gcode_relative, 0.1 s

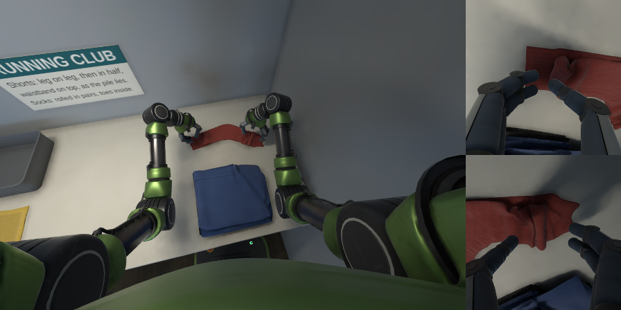R 587 -160 859, 0 0 -100, -44 -90 0, 69, tips 0 -44 146, 12 43 147, -12 42 147. L 609 127 852, 5 -12 -99, 39 -91 13, 13, tips 0 15 144, 12 -15 146, -12 -15 146. Base. Camera 100 -7 1566, 48 -5 -88, -11 -99 0

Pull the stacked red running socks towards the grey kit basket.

T1 G91 G1 X0.0 Y0.0 Z0.0 A0.0 B0.0 C0.0 S69.6
T2 G91 G1 X0.7 Y-0.3 Z-6.1 A0.1 B-0.2 C-0.5 S8.8
T2 M100 (thumb) 0.0 1.4 1.2
T2 M100 (index) 0.0 -1.1 1.3
T2 M100 (middle) 0.0 -1.1 1.3
